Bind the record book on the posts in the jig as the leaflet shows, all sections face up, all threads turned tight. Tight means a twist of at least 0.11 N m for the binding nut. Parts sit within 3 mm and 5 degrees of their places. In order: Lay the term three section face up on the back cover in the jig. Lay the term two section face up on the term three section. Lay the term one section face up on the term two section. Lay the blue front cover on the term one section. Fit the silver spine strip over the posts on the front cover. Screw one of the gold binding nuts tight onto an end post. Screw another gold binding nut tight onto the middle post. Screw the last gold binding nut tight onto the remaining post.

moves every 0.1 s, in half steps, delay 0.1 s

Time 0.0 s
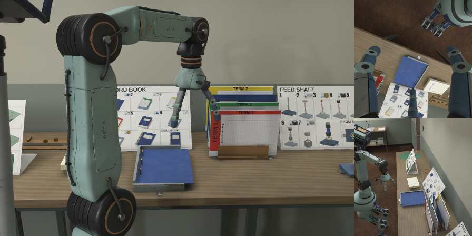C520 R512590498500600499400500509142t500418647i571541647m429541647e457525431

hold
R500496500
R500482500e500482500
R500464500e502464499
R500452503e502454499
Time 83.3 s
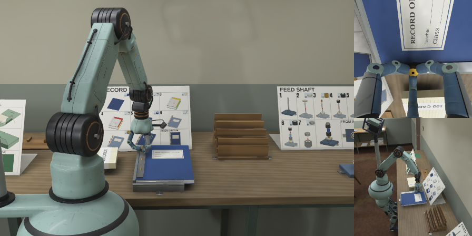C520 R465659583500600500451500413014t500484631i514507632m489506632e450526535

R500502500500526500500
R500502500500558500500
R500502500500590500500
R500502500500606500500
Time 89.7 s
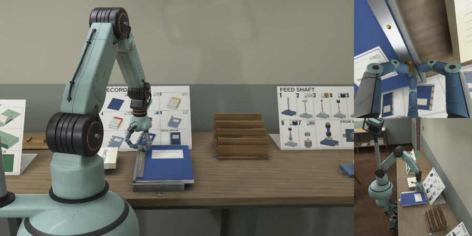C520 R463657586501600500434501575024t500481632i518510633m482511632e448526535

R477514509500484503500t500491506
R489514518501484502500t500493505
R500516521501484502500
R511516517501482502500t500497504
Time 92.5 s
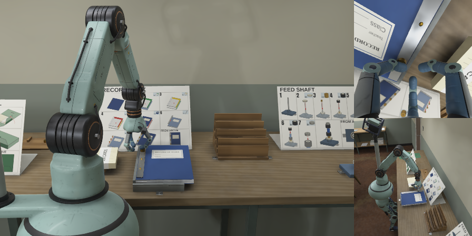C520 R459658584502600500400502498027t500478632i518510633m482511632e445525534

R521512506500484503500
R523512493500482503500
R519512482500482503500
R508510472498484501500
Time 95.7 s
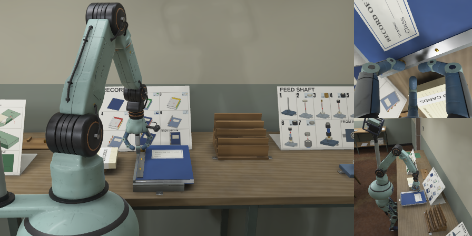C520 R462657579501600501421501438029t500474635i518510633m482511632e447522531

R526510531
R512518514t500501500
R501516502t500503498
R500512497t500503497
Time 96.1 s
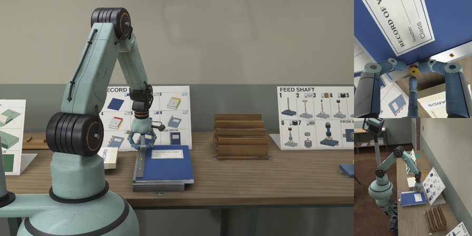C520 R466659584500600500422500438028t500476635i518510633m482511632e449526535

R500508497
Rt500503497
hold
Rt500503498i501501501
Rt500502498i497498501m504498500
R498500501500506500500t500501499
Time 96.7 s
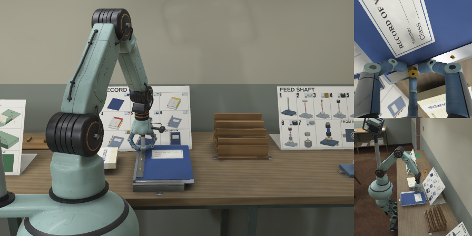C520 R466660583500600500421500438027t500477633i517510632m482511632e450527535

R498500501500512500500i497498501m501499500
R498500501500516500500i496498501m499500500
R498500501500524500500t500504498i497499498m504497497
R498500501500554500500t500509496i491496494m511493493
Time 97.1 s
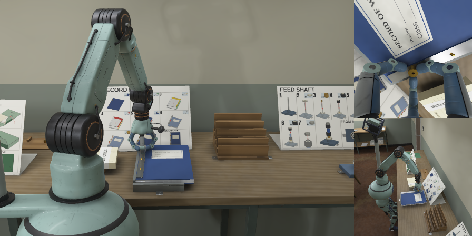C520 R466660583500600500417500444024t500477633i515508632m483511633e450527535

R500502503500586500500t500512493i485492488m517489488
R503500503500602500500t500511494i484492488m516490488
R503500503500604500500m512492491
R503500500501606502500
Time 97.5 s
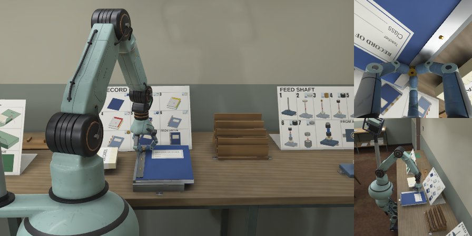C520 R465660584500600500400500496015t500483631i513506631m488508630e450527536

R503500500501598502500
R503500500500562500500
Rm511490490
R500500500500504500500
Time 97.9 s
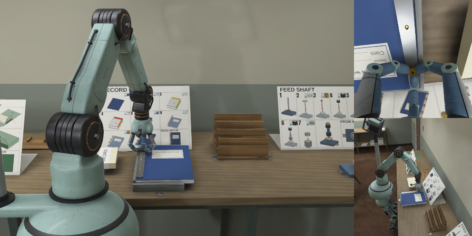C520 R466660584500600500418500557015t500483631i514506631m489509630e450527536

hold
hold
R502500499500542500500
R502500499500584500500
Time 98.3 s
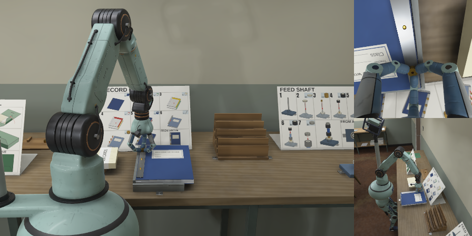C520 R466660584500600500419500559015t500483631i514506631m489509630e450527536

R502500499498598501500
R502500499500600503500
R502500499501600502500t500509494i483494488m510489491
R500500497500602500500
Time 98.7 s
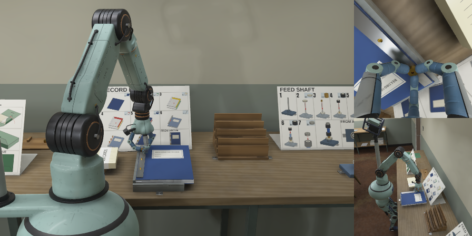C520 R466660584500600500473500596015t500483631i514506631m490510630e450527536

R500500497500600500500
R502500499500602500500i482496488m509487491
R502500499500602500500
R500500497500602500500i483499489m508485490
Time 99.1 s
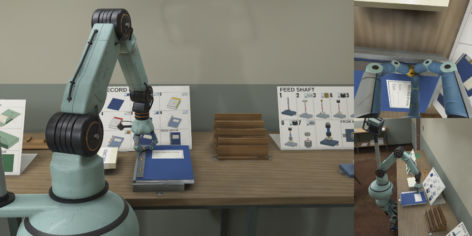C520 R466660584500600500546500589014t500483631i513503631m490511631e450527535

R500500497501600502500
R500500494500602503500t500510493i486498490m506482490
R499500493498602501500
R498500491498594501500i489497493m503481491
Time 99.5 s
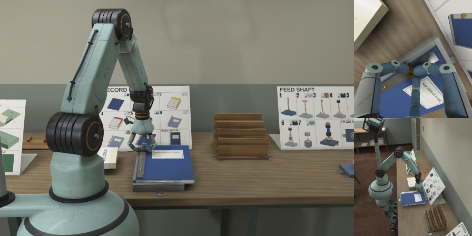C520 R466660584500600500594500534012t500483631i509505629m493512630e450527536

R498500491500560500500
R497500490500524500500t500515491i488496493m503480492
Ri488496494m502480494
Rt500517489i487493491m500481496
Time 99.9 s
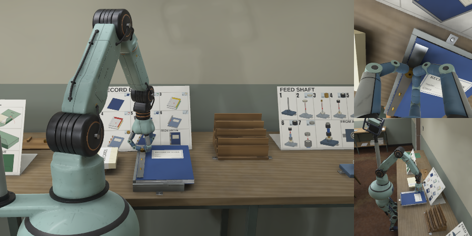C520 R467660584500600500599500489009t500482632i508504629m497510627e450527536

Rt500513491i490495493m501487497
R495502491500492500500t500504497i496498497m501496499
R495502491500486500500t500499499i501501499m499501499
R495502491500482500500t500496499i503502499m497502499
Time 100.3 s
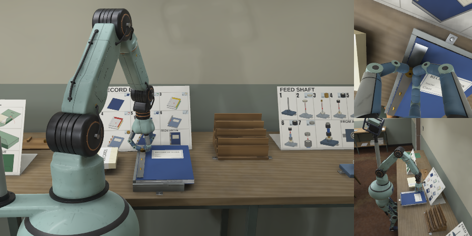C520 R467660584500600501599500490009t500483633i508504630m497510628e450526535

R496502493499474498500t500496500m496501500
R499500496499446498500t500497500
R499500498500416500500t500500501m496499501
R497502500500402500500t500501500
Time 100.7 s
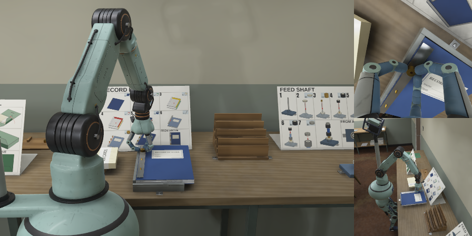C520 R466660583501600500599499513017t500479632i512506630m496513627e450526535

R498502501500402500500
R500500500500402500500m499499500
R500500500500402500500
R500500500500402500500m501500500
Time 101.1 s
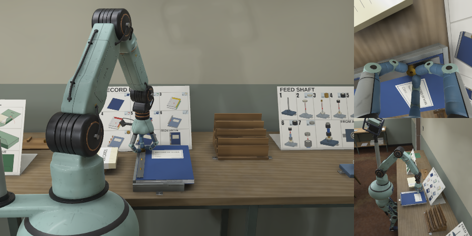C520 R466660584500600500565500576017t500479632i512507630m493512628e450526535

R500502500499408498500
R499502498499442498500
Ri499497499
Ri499496499
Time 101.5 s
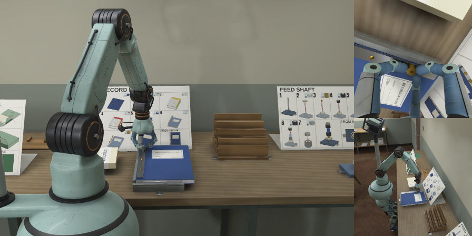C520 R466660584500600500510500600017t500479632i512508630m493512628e450527536

hold
Rt500506500i503499502m496494505
R502500499500506500500t500504500i503501502
R502502499500512500500t500501500i502501502m494497503
R500502500501518502500t500504497i493497496m505495495
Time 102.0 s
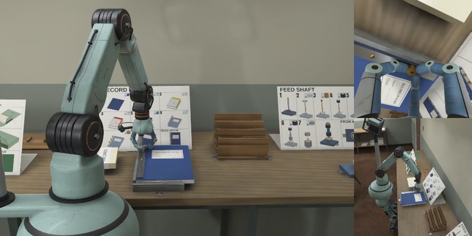C520 R466660584500600499510500600017t500482633i514508631m490510632e450527535

R500502500501526502500t500508495i487493492m512495490
R500500500500556500500t500507496i489494493m511496491
R500500500500588500500t500508496i489494492m512496491
R500500500500604500500i487495492m512494490
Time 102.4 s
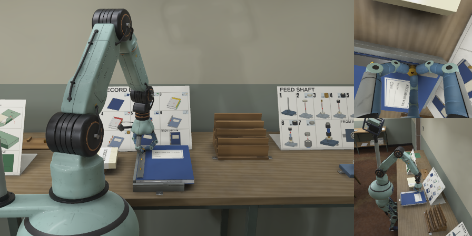C520 R466660584500600500534500594014t500483632i514507631m490509631e450527535

R500500500500608500500t500509495i486495490m513492489
R500500500500608500500t500510494i484496489m512489488
R500500500500610500500t500511493i483496488m512487487
R500498497500608500500t500510494i483498489m509486489
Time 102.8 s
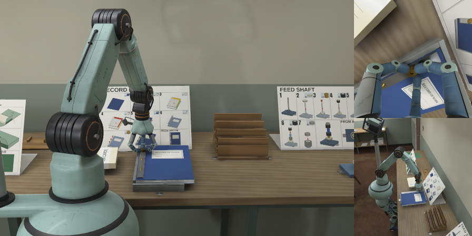C520 R466660584500600500591500542014t500484632i513504630m496514629e450527536

R499498496500606500500t500512494i483497490m507485491
R499500493498608501500t500513493i486494491m503486496
R498500491500602503500i485495491
R497502490500564500500t500512493i485496491m503486496
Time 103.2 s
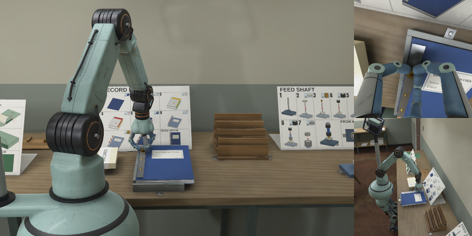C520 R466660585500600500593500464008t500486632i510501629m502511625e450527536

R497504490500522500500t500513492i485498491m503487495
R495504488i485499492m503487495
Rt500513492m503487495
R497504490i484499492
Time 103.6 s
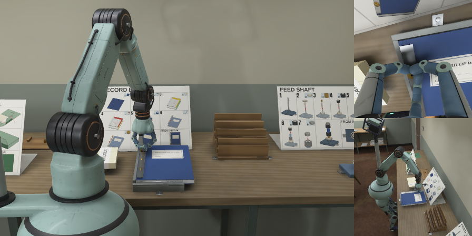C520 R467659585500600501579501439005t500487632i509497628m504509626e450526535

R496500493t500514491i484499491m504487494
R497492497m504486493
R498484494t500515491i483499490
R498476491t500515489m505486491
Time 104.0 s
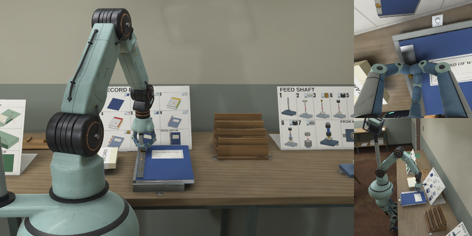C520 R466658585500600500579500439003t500489633i508497629m504508628e450526535

R499480490i483498489
R499486493t500514490m507486489
R499494496i482497488
Rt500513491
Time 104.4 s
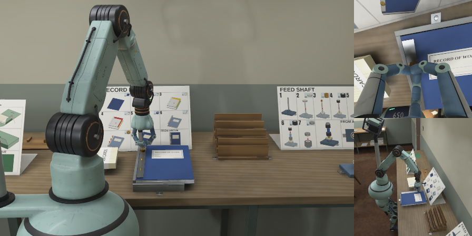C520 R466655583500600500579500439000t500492632i508498630m503508629e449524532

Rm508486489
hold
Rt500511492i485497490m507489490
Rt500503495i492502494m499493494
Rt500489499i507510500m485502501
Rt500480502i517517503m475507503
Rt500480502i518517504m475509504
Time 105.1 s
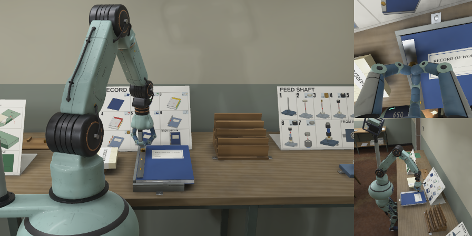C520 R466655583500600500580500439005t500487631i510502629m496507629e449523532

Rt500488501i513510503m483506503
hold
Ri501501500m497500500
Rt500501500
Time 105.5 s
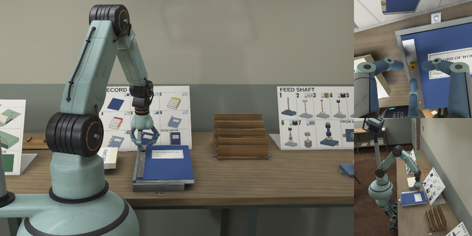C520 R466655583500600500580500439042t500470633i525515633m475515633e449523532

hold
hold
Rt500501500i499499500m501500500
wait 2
R500502500500492500500t500505500i496497500m504497500
R500506500500482500500i496497500
R502508499500474500500i496497500m504497500
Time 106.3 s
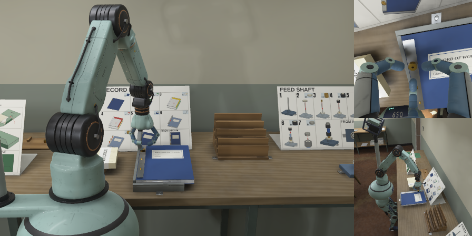C520 R466655583500600500581500441039t500473633i524514633m476514632e449523532

R500510497500468500500t500503500i496498500m504498500
R500510497500470500500t500503500i495498500m504498500
R502510499500476500500t500503500i495498500m504498500
R502516499500486500500t500503500i496497500m504498500
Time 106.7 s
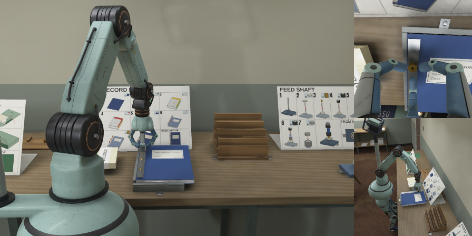C520 R466657583500600500592500460027t500478633i518511633m481511632e449524533

R500520500t500504500i496497500m504498500
R500514500500502500500t500504500i496497500m504497500
R501504502500512500500t500504500i495497500m504497500
R500502500500536500500t500499500i500500499m504497500
